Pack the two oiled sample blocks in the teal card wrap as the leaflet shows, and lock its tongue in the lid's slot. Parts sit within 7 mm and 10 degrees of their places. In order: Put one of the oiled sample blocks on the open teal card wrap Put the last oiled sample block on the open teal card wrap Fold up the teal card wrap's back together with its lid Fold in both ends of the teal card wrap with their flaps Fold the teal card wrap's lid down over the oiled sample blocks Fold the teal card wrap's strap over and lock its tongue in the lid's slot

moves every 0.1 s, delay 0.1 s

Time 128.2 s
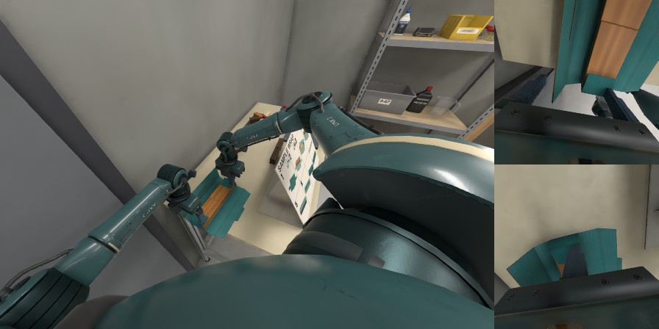C544 R480640372502600499587498451000e539548351 L441639331499600500589501455110e422576259 E458544

hold
hold
R503504502502500504500 L502508500498499495487
R506504503503500508500 L508511499494499489474
R506504504503500508500 L511510498494500489500
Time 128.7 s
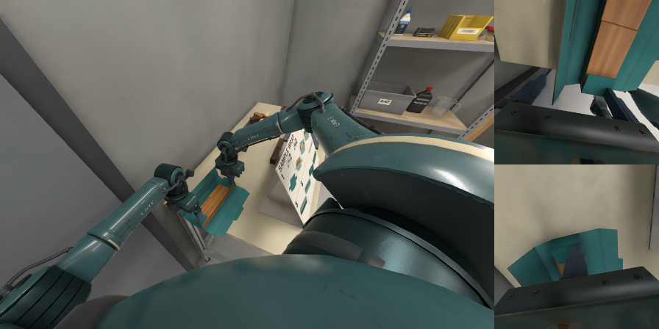C544 R480640373496600503587505451000e544548351 L443641331508600496589490456100e424576261 E458544

R506504503503500507500 L509508497496500491475
R505504501503500507500 L506506497
R504504501503500506500 L504504497501500502484
R503504501503500506500 L504503497502500505500
R502504500503500507500 L503504497503500506489
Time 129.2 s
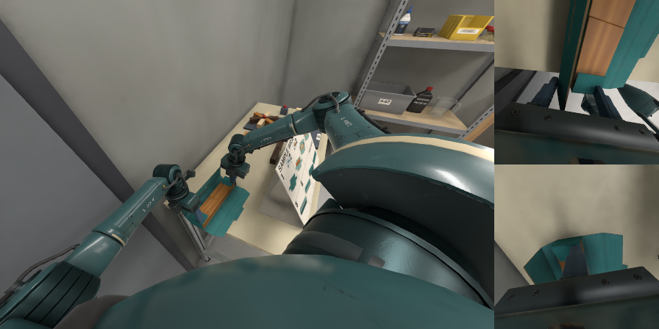C544 R481640374482598510586520452000e552548349 L446641330514599493589484456066e425576261 E458544

R502503499502500506500 L504504497503500505500
R502503499501501504500 L503504497502500504489
L505504497501500503500
R502502499500500500500 L503505497
R506495497 L503505498
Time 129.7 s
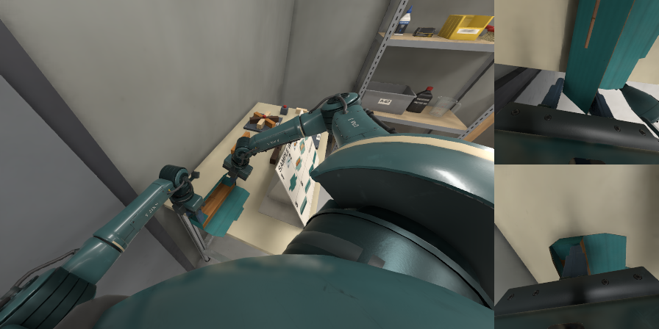C544 R482640374476596514584528453000e556548348 L448640328508600496589491456048e424578259 E458544

R510485496500500499500e511489498 L502505498
R508470495499500496500
R502460495499501492500
R489462498499501490500
R476471502499500489500
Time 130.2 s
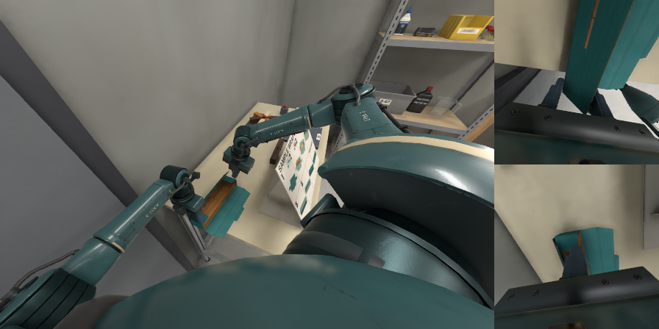C544 R482624371485598513586519452000e557541349 L448640328508600496589491456048e423578259 E458544

R466492506499500489500
R464514508499500490500
R472531506498501490500
R483538502499501491500
R495531499500500495500
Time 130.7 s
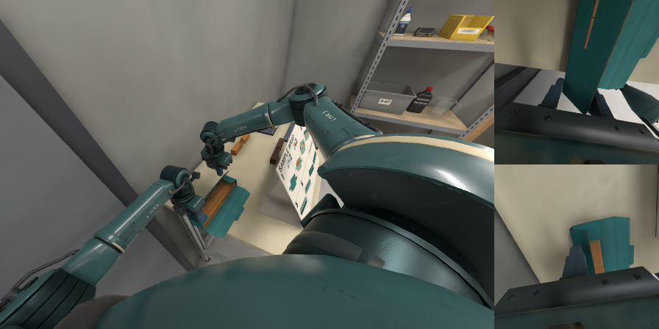C544 R467632373504599509587501451000e530546351 L449640328508600496589491456048e424578259 E458544

R503518498e495505499 L501504499501500501503
R505509498 L501499499
L500495497500500500512
R502505500 L498493490
R502504500 L496495481
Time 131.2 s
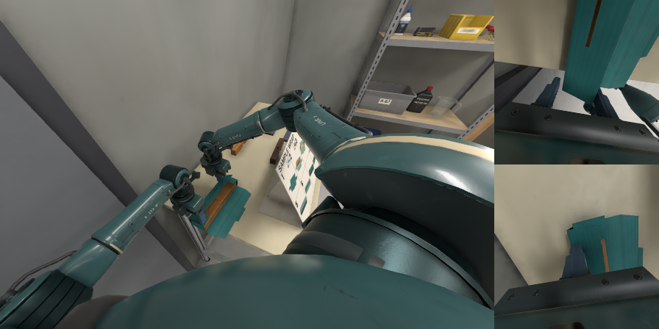C544 R468637373505599510587500451000e528547351 L448638326508600496589491456064e421578257 E458544

R502504500 L494498473e479514478
R503505499 L496500470501500500460
R504510499 L514500477505500498460
R504514498 L534500486509500496460
R505511498 L544500495512499495460
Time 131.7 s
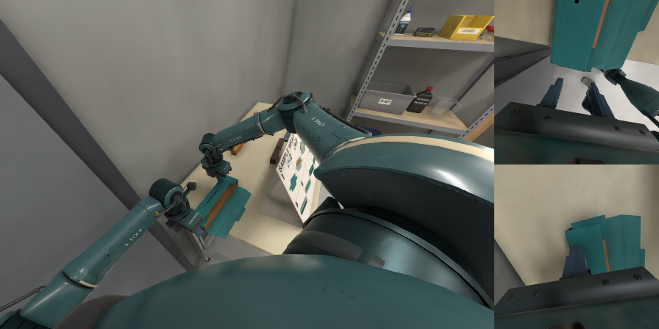C544 R468639373505599510587501451000e528548351 L454637314510599504589493455041e413586246 E458544

R506509497 L546501502513499495460
R507509497 L545501509512500495500
L544502513512500495500
L543504517513499495500e523512500
L541506518513500495500e524512500
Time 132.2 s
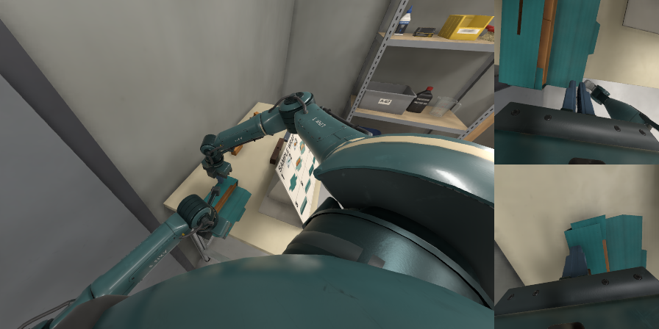C544 R469639373504599511587502451000e529548351 L478639319518594528589496456000e422593244 E458544

L534509517513500495500
L525513515513499495500
L515515510512499495500
L507514505512500495500
L502512501508500497500
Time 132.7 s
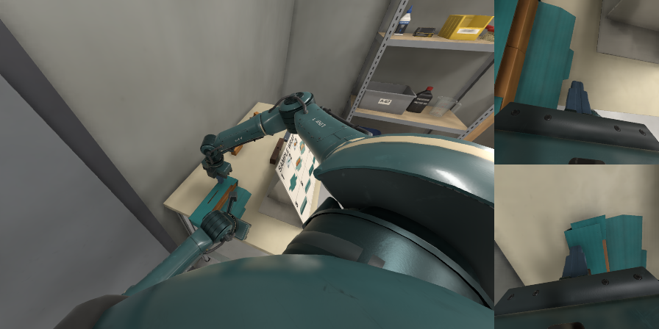C544 R468639373504599511587502451000e529548351 L490645325526583549590498456000e428599240 E458544

L500510500
L499506501
L499503501
hold
hold
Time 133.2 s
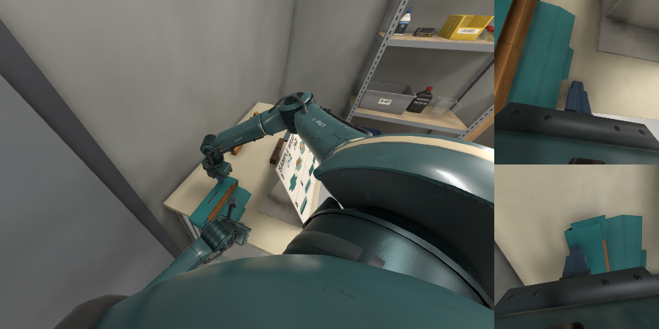C544 R469639372504599511587501451000e529548351 L490648325527582551590499456000e428600239 E458544

hold
hold
L500500501
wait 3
L500502501
L500503501
L500503501
hold
hold
L491504503
L483504506499499500500
R508508497 L483504506
R510508496
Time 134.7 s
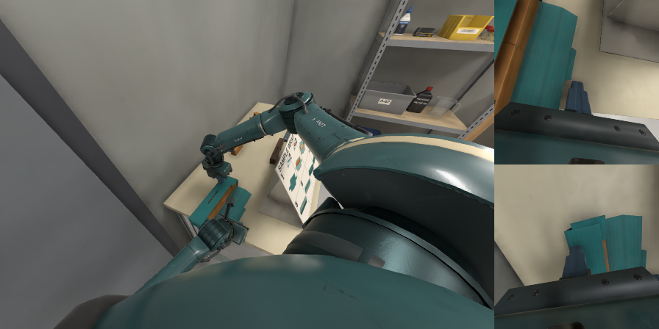C544 R469639373504599511587502451000e530548351 L487648326527581551590498456000e426600239 E458544

R511508496 L495504502500499501500
R511508496
R510508497
R507509498
hold
